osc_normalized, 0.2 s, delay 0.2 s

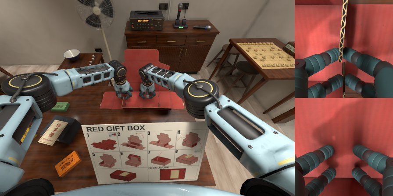R 594 0 20, 13 0 -99, -3 100 0, 23, tips 19 -20 131, 19 20 131, -19 19 131, -19 -19 131. L 568 142 45, 7 0 -100, 0 100 0, 0, tips 19 3 129, 19 -10 127, -19 -6 119, -19 7 121. Base. Head 0 53. Camera 122 1 606, 61 0 -80, 0 -100 0

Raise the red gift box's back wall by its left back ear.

[0.000, 0.000, 0.000, 0.000, 0.000, 0.000, 0.85, 0.000, 0.000, 0.000, 0.000, 0.002, 0.006, 0.000, 0.000, 0.000, 0.000, 0.000, 0.000, 0.010, -0.003, -0.053, 0.001, -0.128, 0.001, 1.00, 0.000, 0.000, 0.000, 0.000, 0.000, 0.000, 0.000, 0.000, 0.000, 0.000, 0.000, 0.000, 0.000, 0.000, 0.000, 0.000, 0.000]
